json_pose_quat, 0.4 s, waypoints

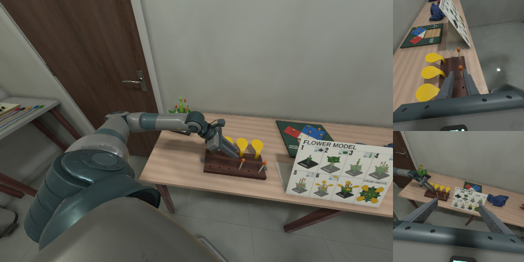R 352 -359 1479, 63 46 -62, 60 -80 2, 128. L 526 150 999, 39 -63 -67, -85 -53 0, 29. Base. Head 39 44. Camera 116 51 1515, 56 46 -70, 63 -77 0
{"right": {"position": [0.352, -0.359, 1.479], "rotation": [0.129, -0.853, -0.292, -0.414], "gripper": 0.128}, "left": {"position": [0.526, 0.150, 0.999], "rotation": [0.196, 0.800, -0.442, 0.354], "gripper": 0.029}, "base": [0.000, 0.000, 0.000], "head": [0.686, 0.769]}

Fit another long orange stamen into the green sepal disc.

{"right": {"rotation": [0.128, -0.852, -0.292, -0.415]}, "left": {"position": [0.542, 0.107, 0.964], "rotation": [0.200, 0.795, -0.446, 0.361]}}
